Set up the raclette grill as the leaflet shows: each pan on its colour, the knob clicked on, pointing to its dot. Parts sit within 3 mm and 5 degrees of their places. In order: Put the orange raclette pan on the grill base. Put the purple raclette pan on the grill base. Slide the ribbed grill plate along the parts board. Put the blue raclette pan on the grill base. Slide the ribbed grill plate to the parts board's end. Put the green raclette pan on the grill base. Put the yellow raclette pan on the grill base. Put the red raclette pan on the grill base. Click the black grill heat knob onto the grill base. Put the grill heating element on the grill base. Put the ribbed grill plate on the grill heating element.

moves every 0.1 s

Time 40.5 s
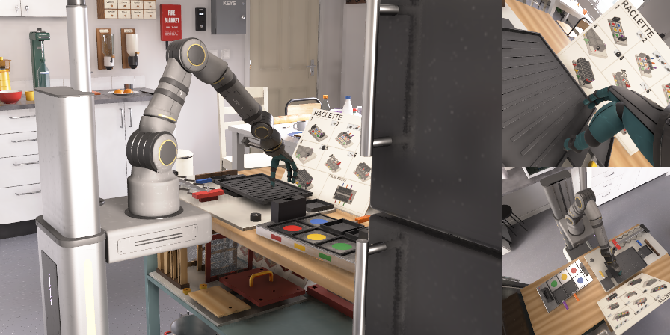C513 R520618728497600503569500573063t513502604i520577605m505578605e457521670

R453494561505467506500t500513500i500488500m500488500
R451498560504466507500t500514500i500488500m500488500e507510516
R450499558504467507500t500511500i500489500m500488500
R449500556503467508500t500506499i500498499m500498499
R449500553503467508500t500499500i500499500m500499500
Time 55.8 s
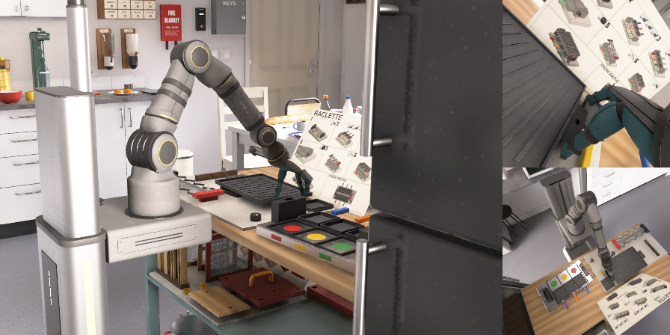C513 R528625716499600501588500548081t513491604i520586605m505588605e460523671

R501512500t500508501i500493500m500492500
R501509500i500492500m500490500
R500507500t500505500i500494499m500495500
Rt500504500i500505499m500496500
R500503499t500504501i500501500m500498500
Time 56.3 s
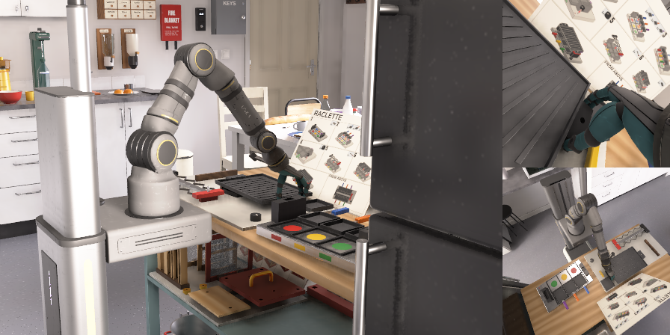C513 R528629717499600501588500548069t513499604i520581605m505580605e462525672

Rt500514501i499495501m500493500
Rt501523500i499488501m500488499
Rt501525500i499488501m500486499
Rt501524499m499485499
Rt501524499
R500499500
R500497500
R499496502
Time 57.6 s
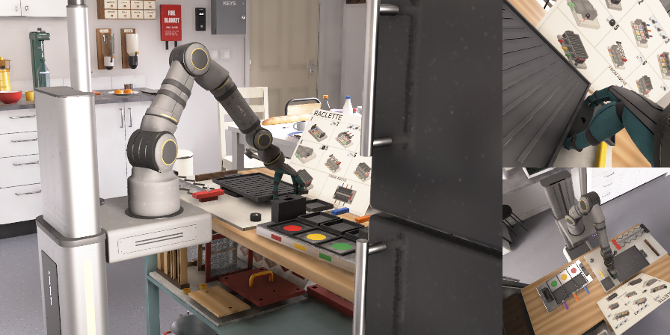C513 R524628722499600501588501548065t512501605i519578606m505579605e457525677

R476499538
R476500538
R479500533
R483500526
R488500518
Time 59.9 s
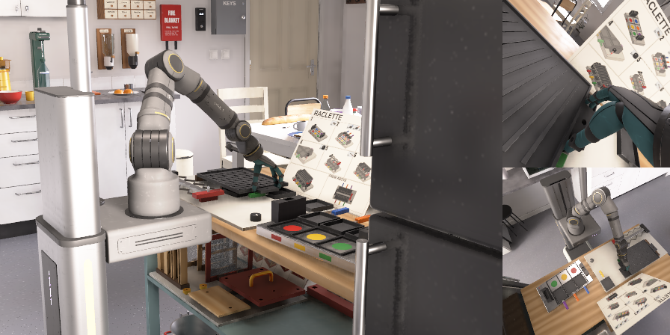C513 R509627744500600500587500549073t512497605i519582606m504584605e440531690

R479499532e473518517
R476500536e473520517
R475500537t502499499i502501499e476521515
R475500538e478521514
R477500535
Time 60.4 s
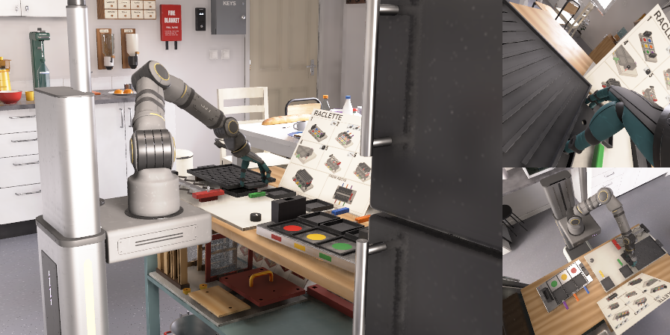C513 R499627759499600500587501549074t512497605i519582605m504584605e429539696

R479499532
R483499526t502499500
R487499520t503499500
R492500513i501500501
R495500508t503499500
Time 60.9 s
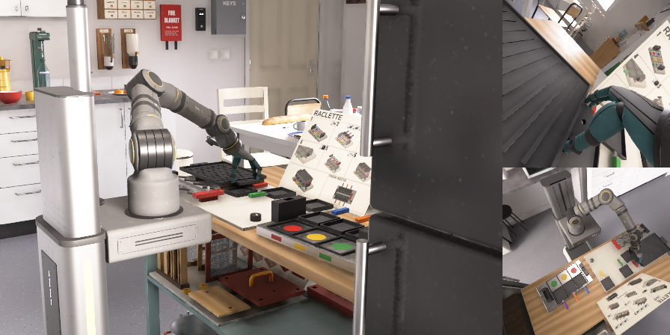C513 R492627768500600500587500549075t513496604i520583606m504584605e424546700

R498500503
R501500499
hold
Ri500499500
R501499498t501500501
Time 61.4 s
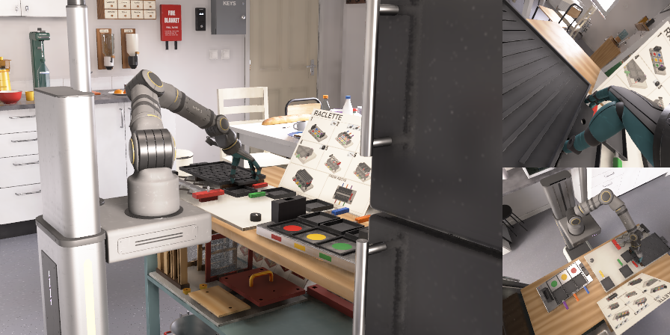C513 R492627768500600500587500549075t514496604i520582606m504584605e424546700

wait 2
Rt500501500i499500500
Rt499501500
hold
R502496498499498500500i500501500m501500500
R503490497499495499500t499499500
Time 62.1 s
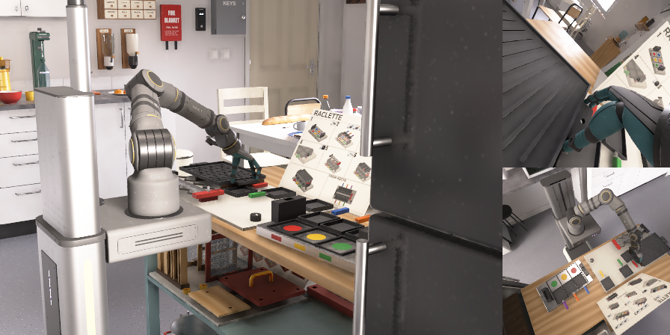C513 R492627768500600500587500550074t513497605i519582606m505584605e424545700

R505484493498489498500
R507481489496481498500i501501500
R509484485495474497500t500504500i501497500m500495500
R511490483495470496500t500510500i500491500m500489500
R511495482495469495500t500509499i500491499m500488500
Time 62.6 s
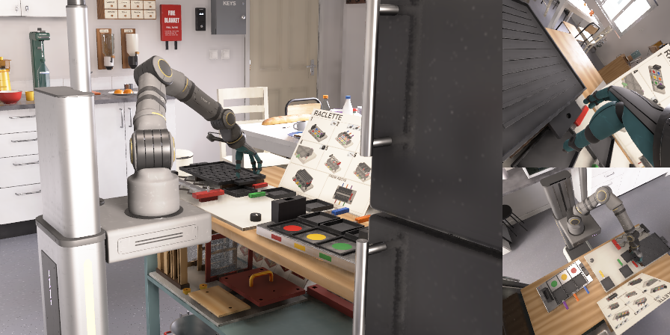C513 R495621763504600495570501572067t513500605i520579606m505579605e433535693

R511497482495468494500t500508499i500492499m500488500
R510498482496468494500t500508499i500492499m500488500
R510499481497467494500t500511500i500489500m500488500
R509499481498467493500t500511500i500488500m500495500
R509498480498467493500t500509500i500495500m500495500
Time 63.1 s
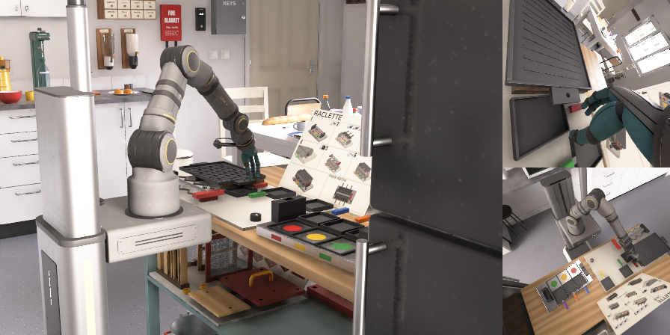C513 R500621756517598494529501596036t513514605i520564605m505561606e454526680

R509498480499467493500t500503500i500495500
R509498480500467493500t500503500
R508499479501467493500t500504499i500496499m500497499
R508499479501468494500t500501500i500499500m500500499
R507499479502468494500
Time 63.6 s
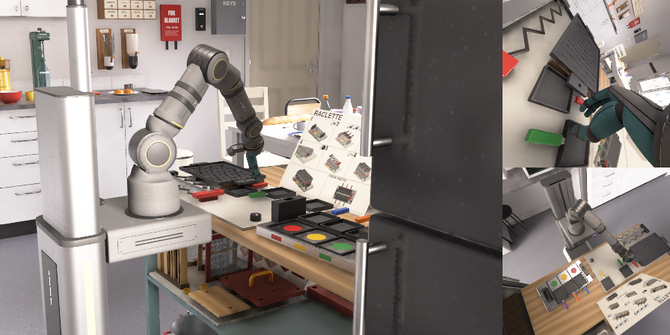C513 R504620748529596505481501598025t513520604i520558605m505558605e473527663

R507499480502470494500t500499500m500501500
R506502482503473495500e524515469
R504506485503479496500e520515477
R503510489502485498500
R502510493501491499500
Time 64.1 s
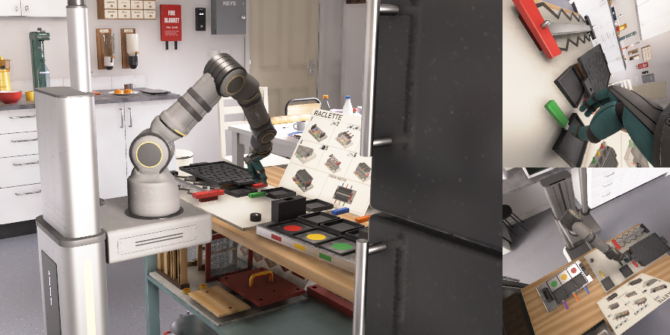C513 R506622741531593519447500585027t513520604i520559605m505559605e483533651

R501508496
R500504498500498500500
R500502499
hold
hold
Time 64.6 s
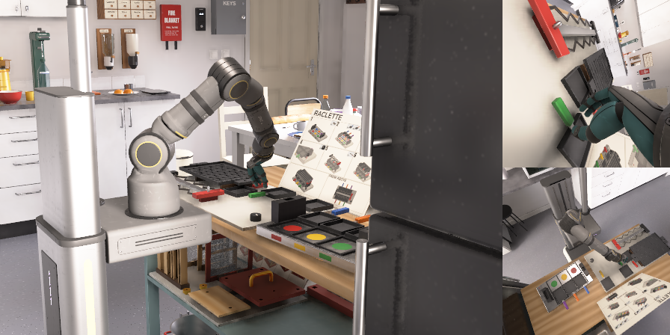C513 R506624740531593521444500583027t513520604i520559605m505559605e485535651

R500504499
R500508499500499500500
R500513499
R501516499t500502500i500497500m500498500
R500516500t500504500i500495500m500496500
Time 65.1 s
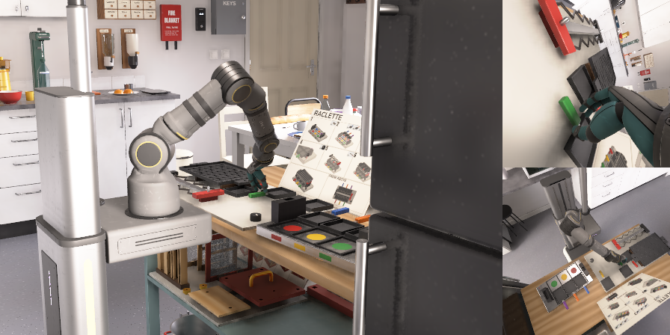C513 R506628740531593521443500582025t513520604i520557605m505558605e487537651

R500513500i500495500
R500509500t500504501i500494500m500496501
Rt500503501i500495500m500496501
Rt500504500m500495500
Ri500498499m500498499
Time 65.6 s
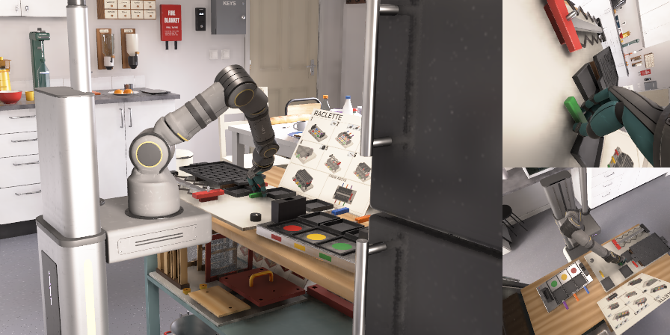C513 R506631740531593521443500582013t513526605i520551605m505551605e489539651

Rt501512496i499494498m500495497
Rt502520492i498490496m499492496
R500500500t502521492i498489496m499491496
Rt502521491i498488495
R500497500t503522491i498487495m500490495
R500490499i498486495m500489495
R500478499t502522491
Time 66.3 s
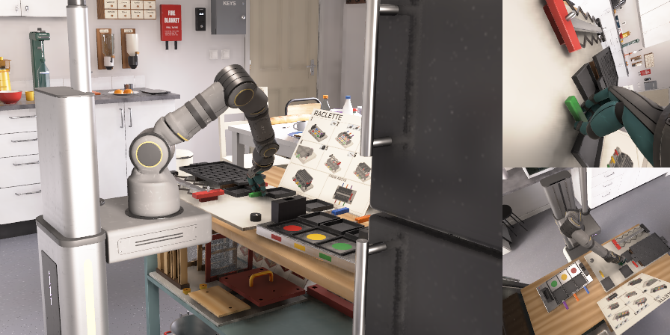C513 R506630740531593521443500582011t513527604i521550605m505551604e489539651

R500464499t502521492i497488496m499490496
R501455496t502519492i497489496m499491496
R503453490t503517494i497491497m499492497
R503461488t503515495i498491497m500493497
R503473489t502514495i498492497m500494497
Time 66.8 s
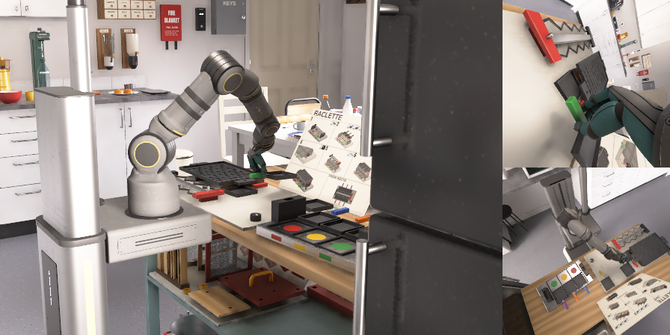C513 R507614738531593521443500582011t512527604i520550606m505551605e481530647

R502485493t502513496
Rt502512496
Rt502513496
Rt502515495
Rt502517494i499491496m499493497
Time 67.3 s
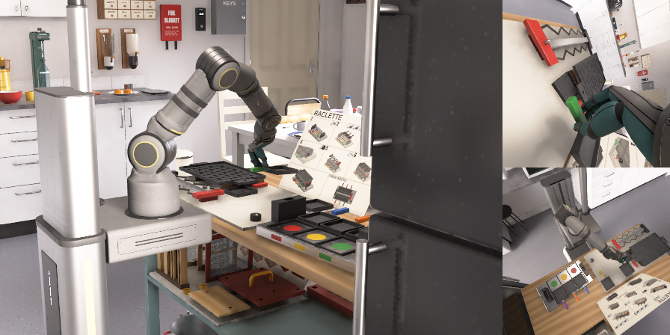C513 R507610736531593521443500582011t513526604i520550605m506551605e479528645

hold
R501498498t502518494i498490497
R502492490t503519493i498490497m500492497
R505486479501499500500t503520492i498489496m500491496
R509481459t503519493m500492496
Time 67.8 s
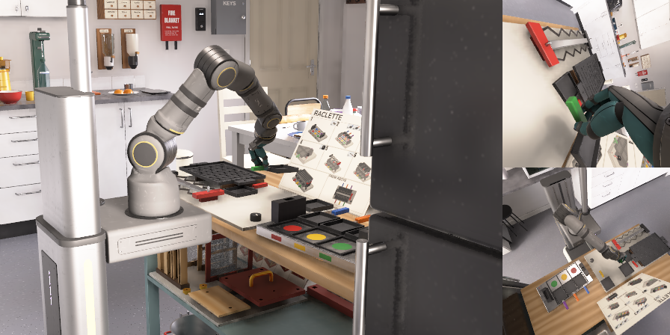C513 R508608733531593521443500582011t512527604i520550605m505551605e477527643

R513480441502499501500t503518494i498490496e477489464
R516485428502498501500t503517494
R517492421502498501500t503516495i498491497m499494497
R518497419502498501500t502515495i498492497
R518499418502498501500
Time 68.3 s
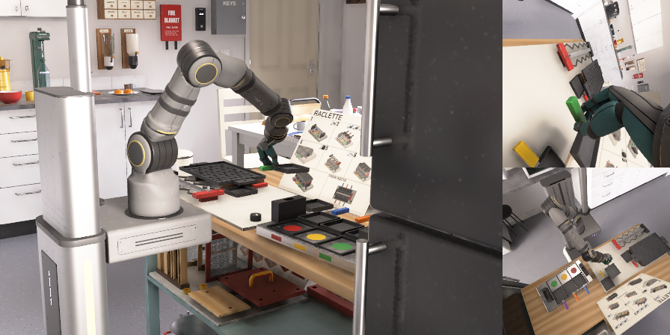C513 R515603705529592525441497581011t513527604i520550605m505551605e468524626

R518500418502498501500t502514495m500495498
R518501417
R518501417501498501500t502516495i499491497m500494498
R518501417501498502500t502517494i499490496m499493497
R518501417502498502500t502518494
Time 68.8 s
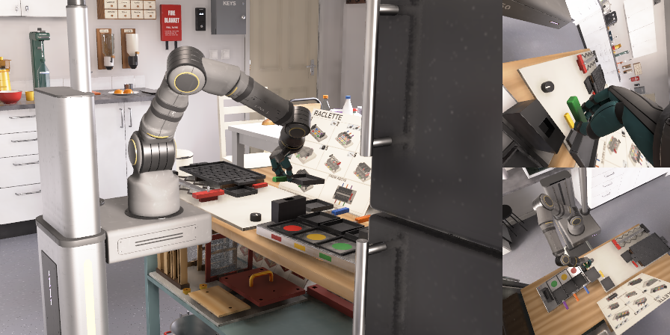C513 R523603671528592528439494579011t513527604i520550605m505551605e463527613

R518501417t502517494
R518501417502498501500
R518502418
R519507417501498501500
R519515418501498501500
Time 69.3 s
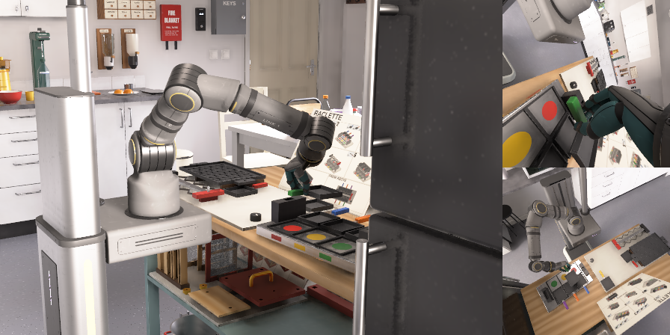C513 R532603636526591532437491577011t512527604i520550605m505551605e465537602

R518528420501498502500
R516538425
R513540438500499501500
R510535453500499501500
R506525470
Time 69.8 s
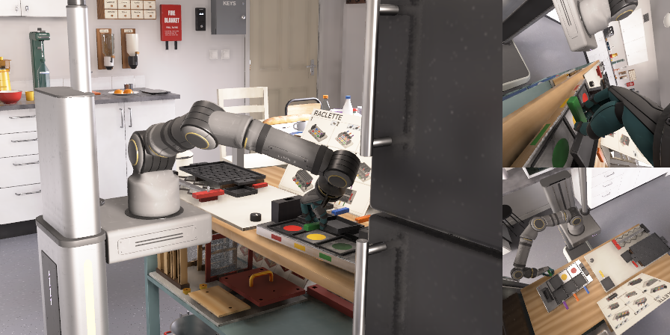C513 R539616607523591534436488576011t512527604i520550605m505551605e475557596

R504516483
hold
hold
hold
hold
hold
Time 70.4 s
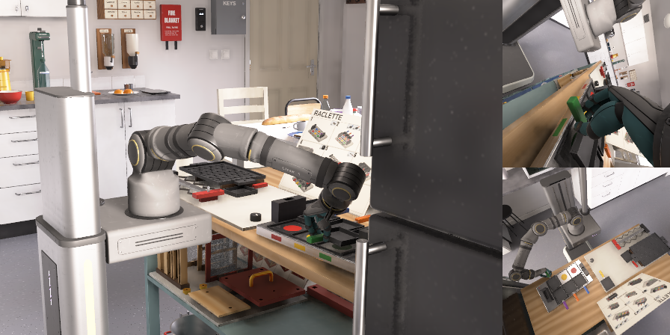C513 R540620602523591534435488575011t512527604i520550605m505551605e478562596

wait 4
R500501501501501499500
R500503501503502498500
R499506501
R499508501502501498500
R500507501501501499500
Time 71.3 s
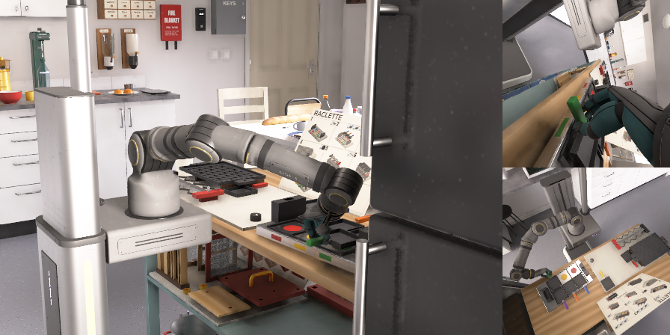C513 R540622603525590536436487576011t512527604i520550605m505551605e477562595

R501506501501502499500
R502504501500505499500
R502503501500507499500
R502502501499508498500
R501503501498508496500
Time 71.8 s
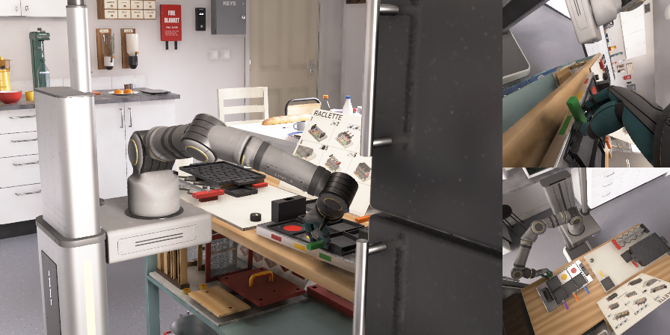C513 R541624603530589534443488581011t512527604i520550605m505551605e475562594

R500504502497506495500
R499505503497503494500t502513496i498493497m500494497
R500505502498500495500t501504499i499498499m500498499
R500504502499499496500t501500500i500501500m500501500
Rt500499499i501502500m500502500
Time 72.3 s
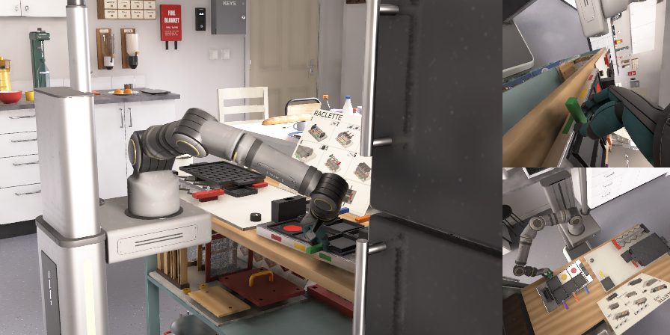C513 R541626603537588530444495583014t512525604i520550605m505552605e471558592

Rt500499500i500502500m500502500
Rt500498500i500503500m500503500
Rt500495500i500507500m500506500
hold
hold
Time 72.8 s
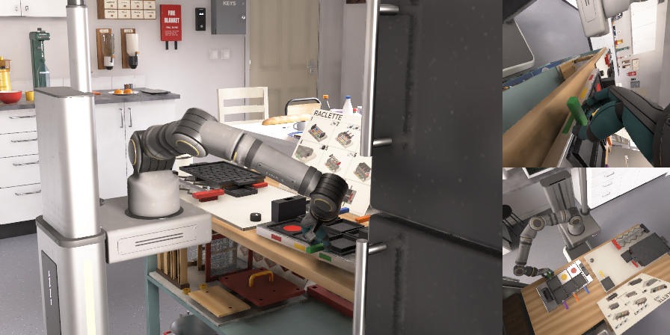C513 R541626603537588530444495583025t512520604i520557605m505558605e471558592

hold
R501493501499500500500
R501485504
R500471515498500502500
R499460528496499505500
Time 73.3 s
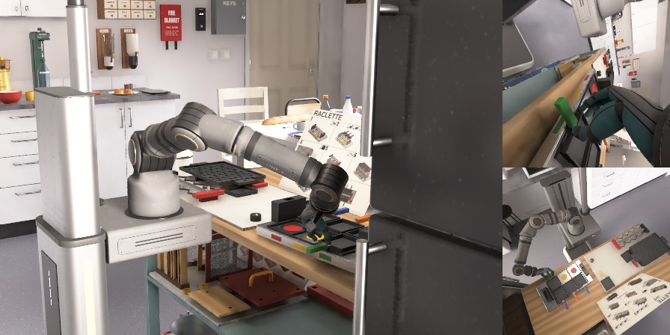C513 R541620606537589529444496583027t512520604i520558605m505559605e470555593

R499456547494499509500
R499458562492499512500
R498468573491500514500
R498477577490499515500
R497487579489499515500
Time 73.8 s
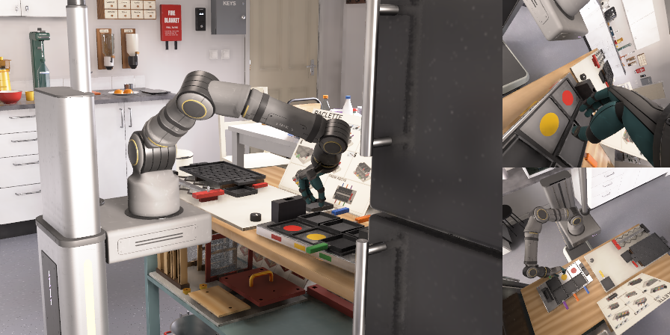C513 R539606632520597517444497583027t512519604i520558605m505559605e471540604

R497494579489499516500
R497498578489500515500
R498500578490500515500
R498501578490499515500
R498504578490499515500
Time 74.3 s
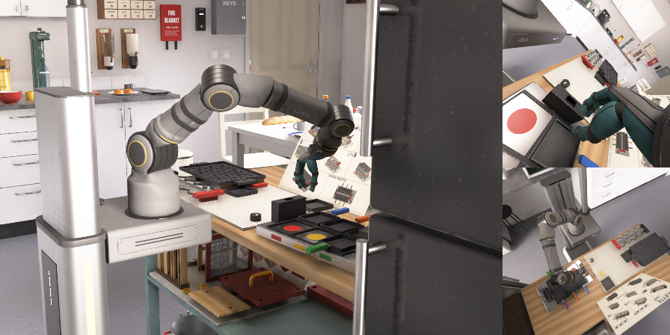C513 R536606665498600500444499583027t512519604i520558605m505559605e482537620

R497514578490499515500
R497524577489500514500
R497535574490500514500
R498540568491500512500
R498538555493499510500
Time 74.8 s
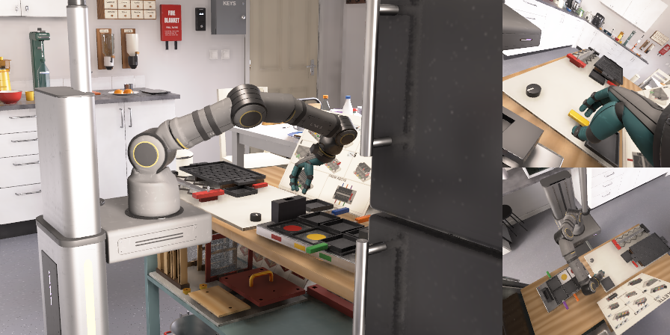C513 R533617696477596485443500582027t512520604i520558605m505559605e496550641

R499530542494499507500
R499520526496500504500
R500511515498500502500
R500505506
hold
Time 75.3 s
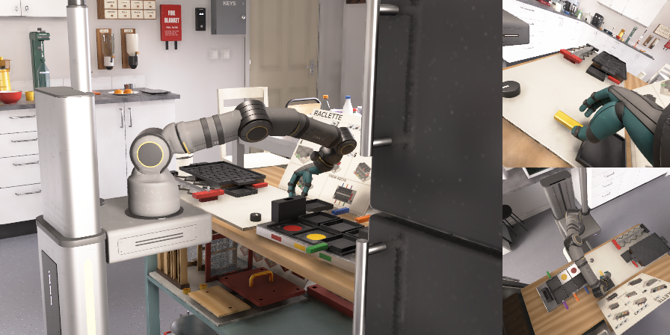C513 R533624705472594480443501582027t512520604i520558605m505559605e500561653

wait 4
R500500499
hold
R500499499
R500499499
hold
hold
R501503500
R501507499
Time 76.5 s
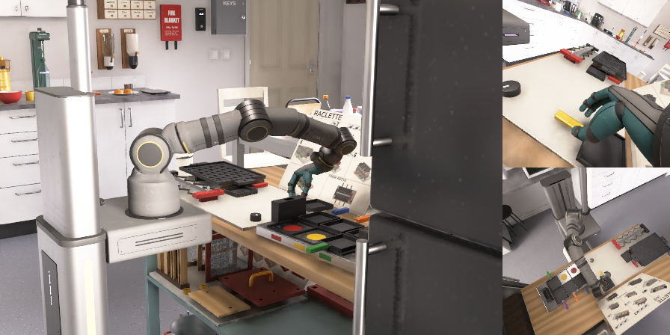C513 R533624705472594480443501582027t512519604i520558605m505559605e500561653

R501512499501501501500
R501515499t501502500i500499500m500498500
R501514500t501504500i500493500m500496500
R500511500500500500500m500496500
R500508500t500504500i500496500m500496500
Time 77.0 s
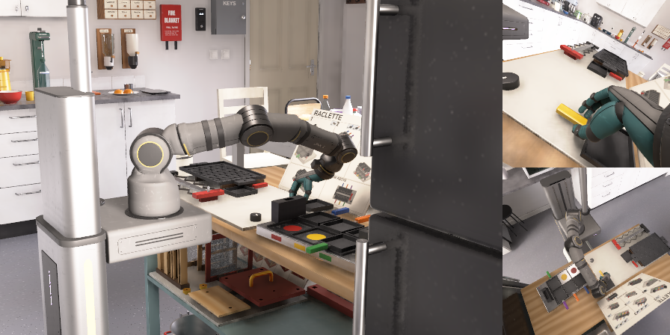C513 R533630705471594481444499583020t513522604i521553605m505556605e501565653

Rt500503500i499496500m500496500
Rt500503500m500496500
Rt500503500m500496500
Rt500504499m500498499
Rt501517494i499492497m500493496
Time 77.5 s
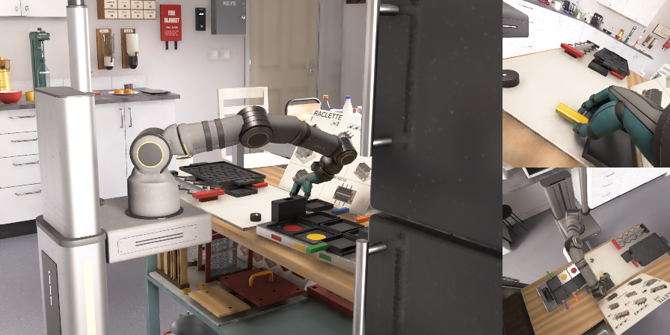C513 R533631705471594481443500582014t513525604i520551605m505551605e501565653

Rt503528487i498486494m499488493
R500500500t504529486i497485493m499487493
R500500500t504530485i497484493m499486493
R500499500t504529486
R500493500
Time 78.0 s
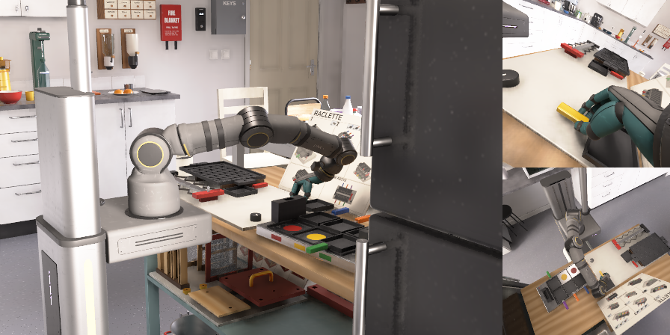C513 R533631705471594481443500582010t513528603i520550605m503550604e501565653

R500485500t504527487i498485494m501487494
R500471499t503525489i498486495m501489495
R500459498t503523490i497488495m501489495
R500453496t502521491m501490495
R499455493t502519493i497490496m501491496
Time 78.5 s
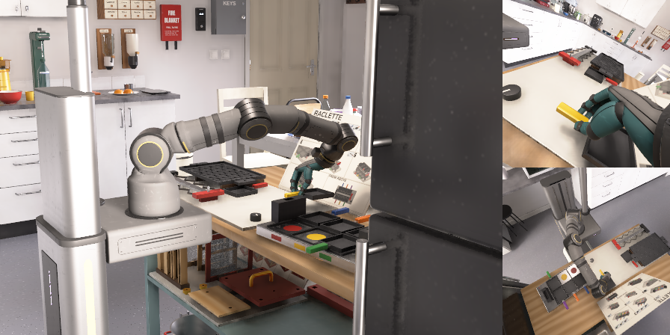C513 R533619704472594481443500582011t513527604i519550605m504551605e499559652

R499467493t502518493
R499479494t502518494
Rt502517494i499491497m499492497
hold
hold
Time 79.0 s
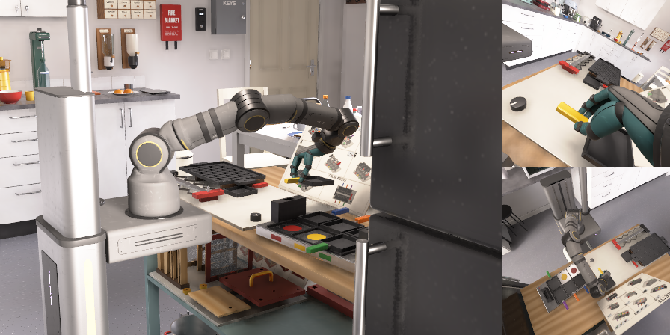C513 R533610702472594481443500582011t512527604i519550605m505551605e498554651

R500499500m500492496
hold
hold
R500493492
R499487482501499500500
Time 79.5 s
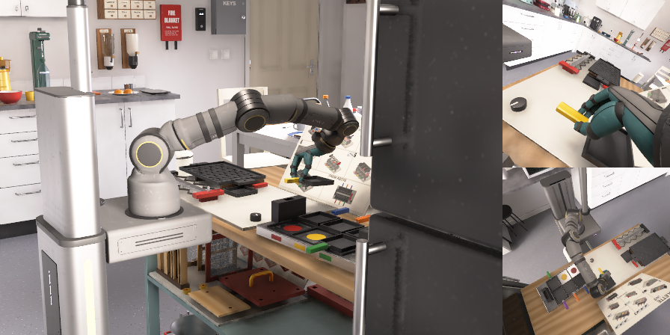C513 R533610702471594481443500582011t512527604i520550605m506551605e498554650

R497481465
R495480449502498501500
R494484436502498501500e486480459
R493490429503497501500e485483457
R492495426503497501500
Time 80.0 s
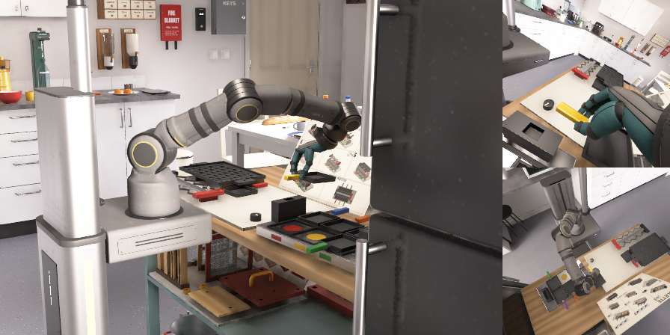C513 R532603681472594483441497581011t512527604i520550605m506551605e493546637

R492498425503497501500
R492500425502497502500
R493502424502497502500
R493509424502497502500
R493518425502497501500
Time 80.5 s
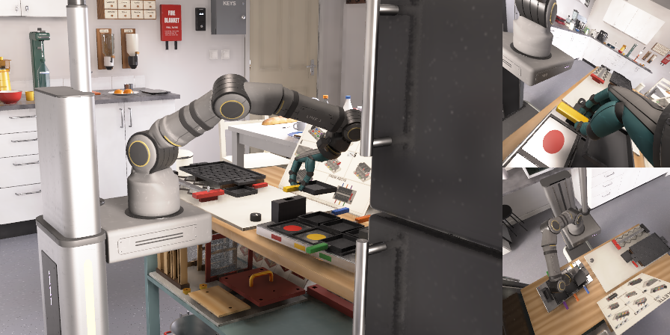C513 R529603649470594486438493578011t512527604i520550605m506551605e488543622

R493529429502497501500
R493536435502498501500
R494535448502498501500
R496528461
R497518475
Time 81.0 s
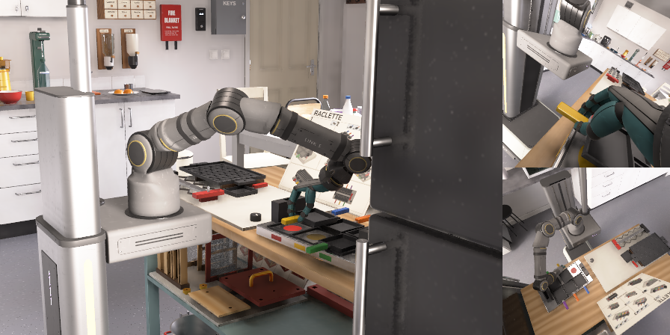C513 R527616623469594488436489576011t512527604i520550605m506551605e487550613

R499510486
hold
hold
hold
hold
Rt503518494m499491496
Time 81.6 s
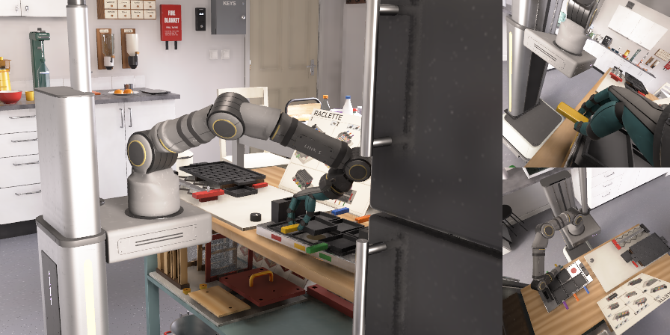C513 R527619619469594488436489576011t512527604i520550605m506551605e487552611

hold
R500500502
hold
Rt502517494m499492496
hold
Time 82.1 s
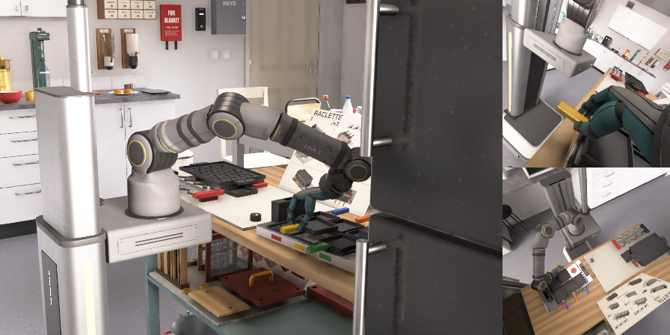C513 R527619620469594488436489576011t513527604i520550605m505550605e487552612

Rt502516494i499491497
Rm500493497
hold
R500500500500499500500
R499502500500498501500m500492496
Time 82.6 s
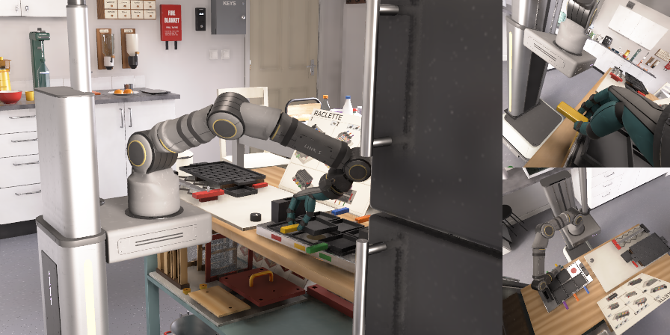C513 R527619620469594487435489576011t513527604i520550605m505551605e487552612

R499505500
R499508500500498501500
R500508500500499501500
R501507500
R502505500500502500500
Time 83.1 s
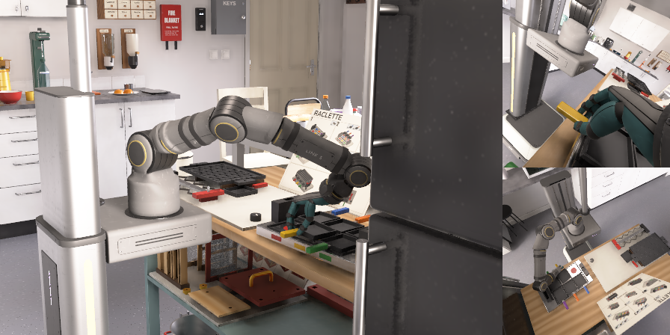C513 R527622620468594487434488574011t513527604i520550605m505550605e489554612

R503503500500506499500
R503502500500508498500
R502502501499508497500
R501504501498507496500
R499505501497504494500
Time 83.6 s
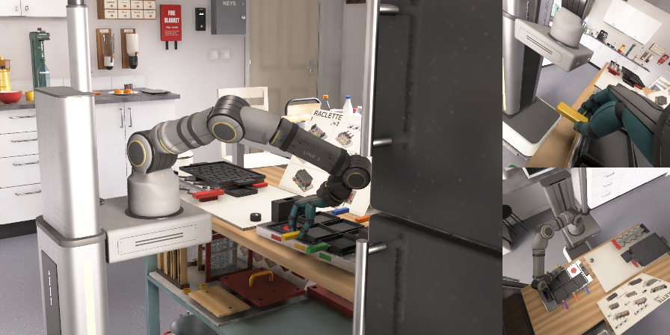C513 R528624620470595489442491581011t513527604i520550605m505551605e488554611

R498505501497502494500t501508497i499496498m500496498
R499503501498500495500t501500500i500501500m500499500
R499502501499499497500t501499500m500501500
Rt500499500i500502500m500502500
Rt500498500i500502500m500502500
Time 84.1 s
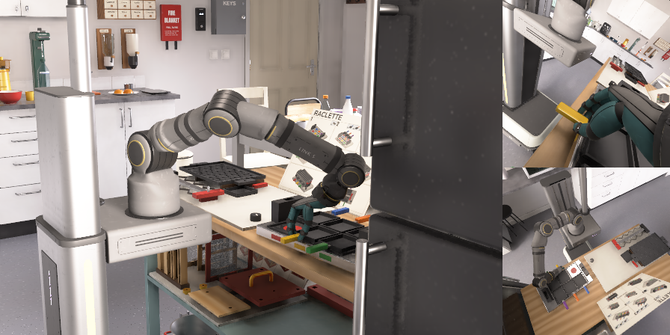C513 R527625620476596487441496581015t513525604i520552605m505553605e485551610

Rt500498500i500503500m500503500
Rt500495500i500506500m500505500
Rt500496500m500505500
hold
R500499501
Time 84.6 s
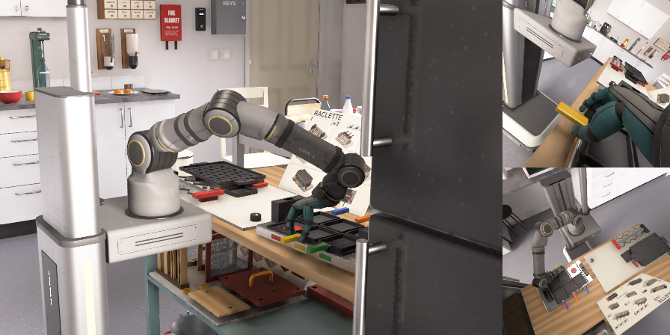C513 R527625620476596487441496581026t513520604i520558605m505558605e485550610

R501493502
R501485505499502500500
R502471517499506501500
R504459533498512502500
R507456553497520504500t500504500i499498500m500497499e493477514
